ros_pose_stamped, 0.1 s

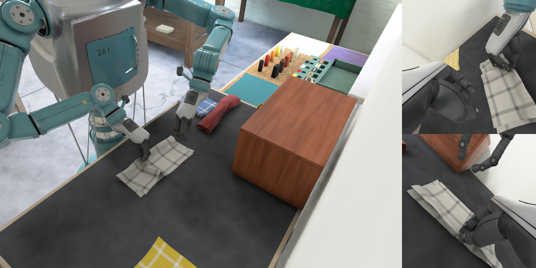R 425 -148 24, 16 2 -99, 98 8 16, 0, tips 15 39 125, 21 51 126, 5 50 126. L 510 -48 107, 1 -5 -100, -30 95 -6, 24, tips 15 -27 124, 21 -67 126, 4 -66 125. Base. Camera 925 -550 687, -43 61 -67, 78 62 6
right_pose: {position: {x: 0.4252, y: -0.1477, z: 0.0239}, orientation: {x: 0.675, y: 0.733, z: 0.061, w: 0.054}}
right_gripper: {position: 0.0000}
right_thumb: {thumb_x: 0.0146, thumb_y: 0.0393, thumb_z: 0.1253}
right_index: {index_x: 0.0208, index_y: 0.0510, index_z: 0.1258}
right_middle: {middle_x: 0.0046, middle_y: 0.0498, middle_z: 0.1257}
left_pose: {position: {x: 0.5099, y: -0.0480, z: 0.1073}, orientation: {x: -0.151, y: 0.988, z: -0.028, w: 0.003}}
left_gripper: {position: 0.0244}
left_thumb: {thumb_x: 0.0153, thumb_y: -0.0270, thumb_z: 0.1241}
left_index: {index_x: 0.0211, index_y: -0.0667, index_z: 0.1255}
left_middle: {middle_x: 0.0042, middle_y: -0.0660, middle_z: 0.1250}
base: {forward: 0.0000, left: 0.0000, turn_left: 0.000}

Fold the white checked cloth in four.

right_pose: {position: {x: 0.4246, y: -0.1472, z: 0.0225}, orientation: {x: 0.675, y: 0.733, z: 0.062, w: 0.059}}
right_gripper: {position: 0.0006}
right_thumb: {thumb_x: 0.0170, thumb_y: 0.0568, thumb_z: 0.1193}
right_index: {index_x: 0.0197, index_y: 0.0393, index_z: 0.1219}
right_middle: {middle_x: 0.0048, middle_y: 0.0460, middle_z: 0.1229}
left_pose: {position: {x: 0.5101, y: -0.0479, z: 0.1072}, orientation: {x: -0.151, y: 0.988, z: -0.028, w: 0.003}}
left_gripper: {position: 0.0246}
left_thumb: {thumb_x: 0.0152, thumb_y: -0.0263, thumb_z: 0.1245}
left_index: {index_x: 0.0211, index_y: -0.0666, index_z: 0.1255}
